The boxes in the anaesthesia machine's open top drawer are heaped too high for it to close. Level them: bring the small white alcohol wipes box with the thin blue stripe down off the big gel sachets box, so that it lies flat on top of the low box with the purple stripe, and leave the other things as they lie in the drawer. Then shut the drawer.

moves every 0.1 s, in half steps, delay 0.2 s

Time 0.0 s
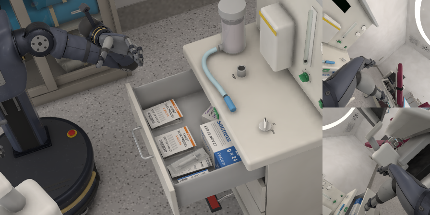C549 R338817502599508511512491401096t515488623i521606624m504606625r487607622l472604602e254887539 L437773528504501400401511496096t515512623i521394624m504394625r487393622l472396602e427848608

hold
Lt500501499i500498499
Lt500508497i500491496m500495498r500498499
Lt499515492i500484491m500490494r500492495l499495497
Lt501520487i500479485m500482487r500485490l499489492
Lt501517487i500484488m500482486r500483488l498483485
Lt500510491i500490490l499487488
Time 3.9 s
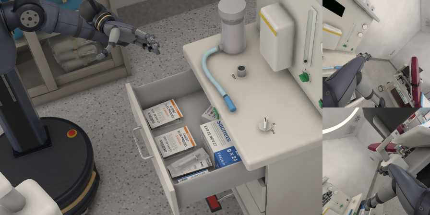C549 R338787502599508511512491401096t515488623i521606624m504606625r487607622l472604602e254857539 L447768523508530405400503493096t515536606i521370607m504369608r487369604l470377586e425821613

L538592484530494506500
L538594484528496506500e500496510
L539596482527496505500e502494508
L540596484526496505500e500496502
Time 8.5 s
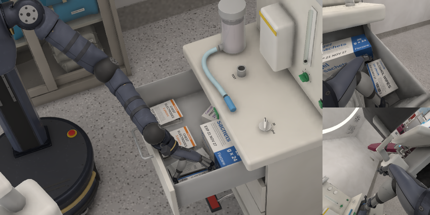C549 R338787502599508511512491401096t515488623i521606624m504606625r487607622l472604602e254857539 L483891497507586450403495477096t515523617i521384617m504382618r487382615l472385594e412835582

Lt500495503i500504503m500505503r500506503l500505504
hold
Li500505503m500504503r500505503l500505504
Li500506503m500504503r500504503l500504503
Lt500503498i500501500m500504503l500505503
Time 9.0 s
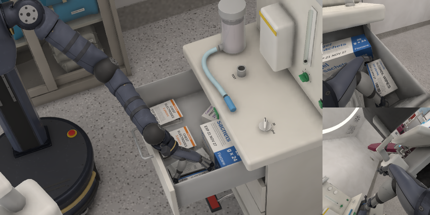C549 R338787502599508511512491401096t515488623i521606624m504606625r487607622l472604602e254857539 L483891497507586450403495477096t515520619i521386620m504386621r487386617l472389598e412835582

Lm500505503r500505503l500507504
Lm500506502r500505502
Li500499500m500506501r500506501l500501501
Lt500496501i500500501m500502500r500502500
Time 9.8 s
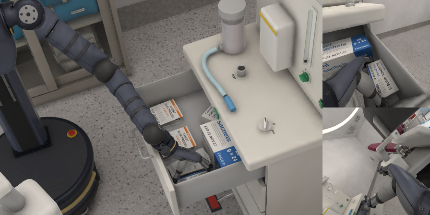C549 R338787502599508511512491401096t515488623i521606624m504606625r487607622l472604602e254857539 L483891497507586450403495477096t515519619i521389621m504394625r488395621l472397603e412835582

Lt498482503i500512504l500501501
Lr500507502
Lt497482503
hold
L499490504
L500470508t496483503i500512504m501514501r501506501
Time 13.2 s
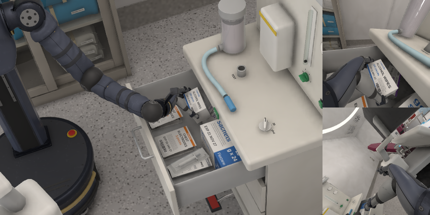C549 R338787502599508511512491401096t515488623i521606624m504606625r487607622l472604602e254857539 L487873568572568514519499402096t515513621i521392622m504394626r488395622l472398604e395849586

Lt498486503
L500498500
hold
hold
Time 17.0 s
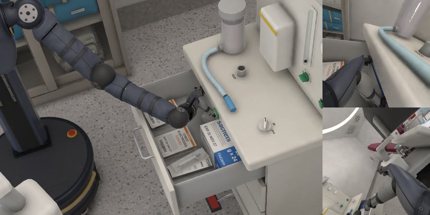C549 R338787502599508511512491401096t515488623i521606624m504606625r487607622l472604602e254857539 L503877572575561525532499405096t515523617i521383618m503383619r487382615l473388597e409835575

L421452475505512497500e435554522
L415452475511522496500
L409452474515526495500
L406456472517528494500
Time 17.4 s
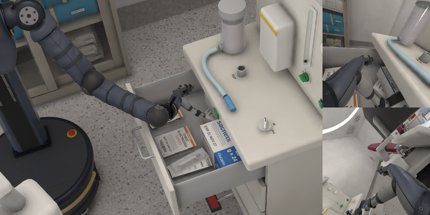C549 R338787502599508511512491401096t515488623i521606624m504606625r487607622l472604602e254857539 L488867566578559521526501403096t515523617i521383618m503383619r487382615l473388597e397846579

L404462471518528496500
L402468469518526496500
L400472470518526496500e453522540
L400478470518526496500e457518540
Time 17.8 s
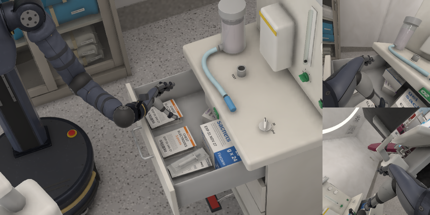C549 R338787502599508511512491401096t515488623i521606624m504606625r487607622l472604602e254857539 L467858560582555511505512401096t515523617i521383618m503383619r487382615l473388597e383856588

L398488470516526497500e457516538
L398498472516526497500e455514538
L399510474518528498500e454510542
L401524476518530498500e454508546
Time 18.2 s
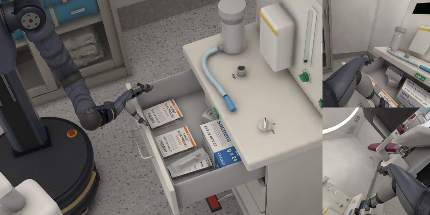C549 R338787502599508511512491401096t515488623i521606624m504606625r487607622l472604602e254857539 L445854553585553501486524404096t515523617i521383618m503383619r487382615l472388597e373860596

L410542480518532498500e460504551
L421560486518532498500e465502556
L437576493516532501500e474496561
L453588500515532503500e484494561
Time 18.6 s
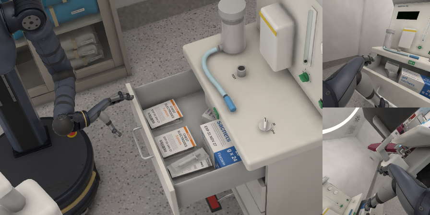C549 R338787502599508511512491401096t515488623i521606624m504606625r487607622l472604602e254857539 L425861548584553489466537413096t515523617i521383618m503383619r487382615l472388596e363862606

L469594506513530501500e496492558
L481592508511528502500e504490548
L491574508507522503500e507492533
L497550507505514503500
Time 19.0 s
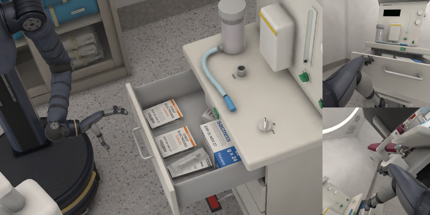C549 R338787502599508511512491401096t515488623i521606624m504606625r487607622l472604602e254857539 L415880547580555476447545428096t515523617i521383618m503383619r487382615l472387596e359860619

L501524504
hold
L500500500500500500500
hold
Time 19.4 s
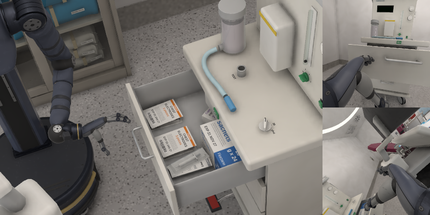C549 R338787502599508511512491401096t515488623i521606624m504606625r487607622l472604602e254857539 L415889548577557471441546434096t515523617i521383618m503383619r487382615l472387596e360859624

L502500502
L518498507
L535496511
L548498517
L557498521
L575498525
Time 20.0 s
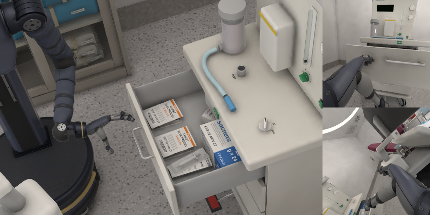C549 R338787502599508511512491401096t515488623i521606624m504606625r487607622l472604602e254857539 L420889550577557471440546434096t515523617i521383618m503383619r487382615l472387596e362859625

L594500530i500498499m501498500e554482524
L601500532
L601500534i500498498
L599500535
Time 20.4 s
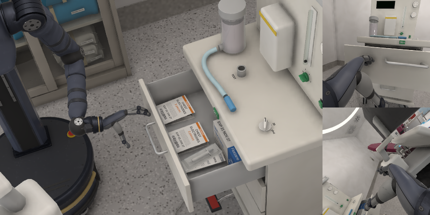C549 R338787502599508511512491401096t515488623i521606624m504606625r487607622l472604602e254857539 L436889556577557471441546434096t515523617i521384618m504384619r487382615l472387596e370856629

L599498535m500497499e551476518
L599498533i500498499e552474514
L601500532e549476510
L599500533
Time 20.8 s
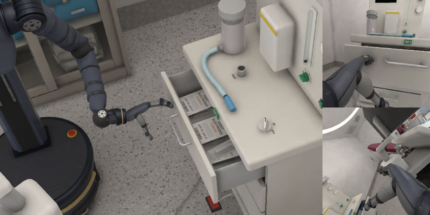C549 R338787502599508511512491401096t515488623i521606624m504606625r487607622l472604602e254857539 L457889563577557471441546434096t515523617i521384617m504384619r487382615l472387596e380852633

L599498533i501498500m500496499
L597498533
L592498532e544476495
L573500526
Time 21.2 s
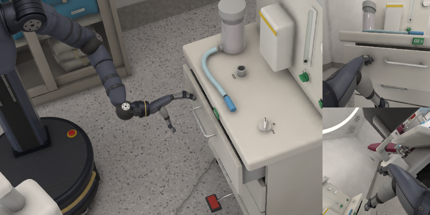C549 R338787502599508511512491401096t515488623i521606624m504606625r487607622l472604602e254857539 L479889570577557471441546434096t515523617i521383617m504383619r487382615l472387596e390847633

L555500519
L538500515i500501500
L529500510
L515500505
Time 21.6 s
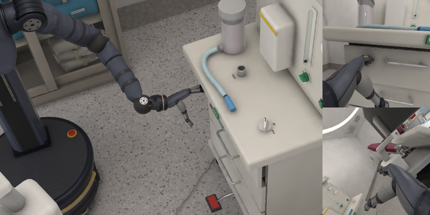C549 R338787502599508511512491401096t515488623i521606624m504606625r487607622l472604602e254857539 L494889575577557471441546434096t515523617i522382617m504382618r487382615l472387596e397844632

Lm500501500
hold
Lm500501500
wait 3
L498500498
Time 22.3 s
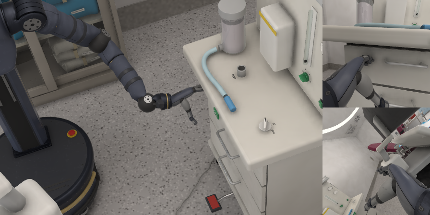C549 R338787502599508511512491401096t515488623i521606624m504606625r487607622l472604602e254857539 L496889576577557471441546434096t515523617i522383617m504382618r487382615l472387596e399843631

hold
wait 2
L480498494
L458494486
L439490480e479506517
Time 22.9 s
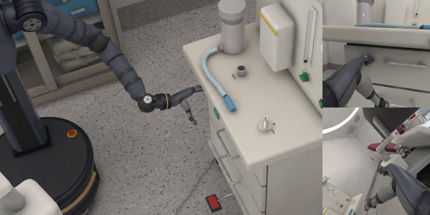C549 R338787502599508511512491401096t515488623i521606624m504606625r487607622l472604602e254857539 L496889576577557471441546434096t515523617i522383617m504382618r487382615l472387596e399843631

L425488475
L421490473
L425490475
L443492479500502500500
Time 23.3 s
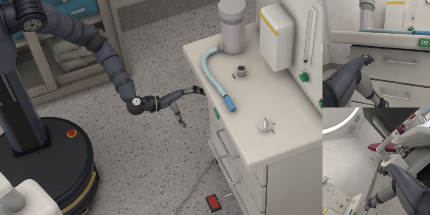C549 R338787502599508511512491401096t515488623i521606624m504606625r487607622l472604602e254857539 L484887572577557471441546434096t515523617i522383617m504382618r487382615l472387596e394845634

L460496486
L480498494e496500503
hold
L500498500
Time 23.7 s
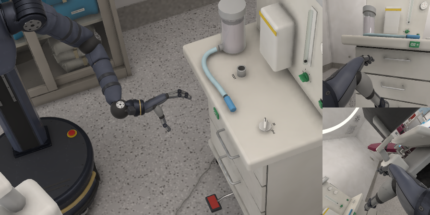C549 R338787502599508511512491401096t515488623i521606624m504606625r487607622l472604602e254857539 L471885567576557471440546435096t515523617i522383617m504382618r487382615l472387596e388848635

hold
hold
hold
hold
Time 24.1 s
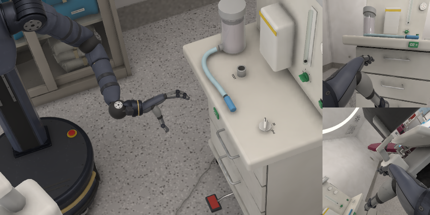C549 R338787502599508511512491401096t515488623i521606624m504606625r487607622l472604602e254857539 L470885567576557470440546435096t515523617i522383617m504382618r487382615l472387596e388847635

hold
hold
L500500500
hold
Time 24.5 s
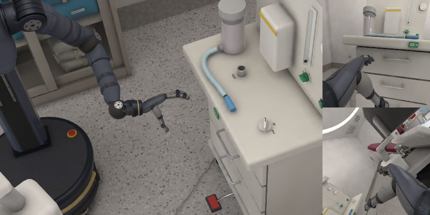C549 R338787502599508511512491401096t515488623i521606624m504606625r487607622l472604602e254857539 L470885567576557470440546435096t515523617i522383617m504382618r487382615l472387596e388847635

hold
hold
hold
hold
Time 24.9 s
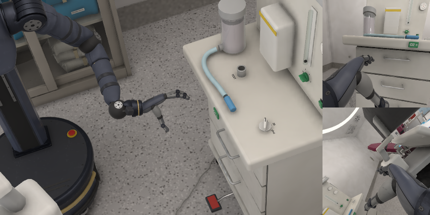C549 R338787502599508511512491401096t515488623i521606624m504606625r487607622l472604602e254857539 L470885567576557470440546435096t515523617i522383617m504382618r487382615l472387596e388847635

done
